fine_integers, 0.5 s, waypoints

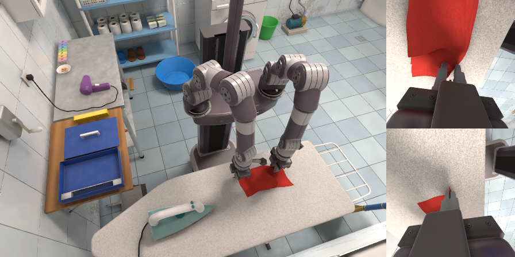R 378 -88 124, 1 0 -100, -100 5 -1, 2. L 384 99 114, 2 0 -100, -100 4 -2, 20. Base. Camera 729 -378 1118, -55 13 -82, 27 96 -2
37798,-8761,12386,-21633,22673,-27,237,38449,9875,11431,-21686,22538,-313,2039,0,0,0

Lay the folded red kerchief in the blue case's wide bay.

37814,-8718,12331,-21632,22676,-28,442,38818,9888,11404,-21605,22483,-353,1127,-8,-9,2
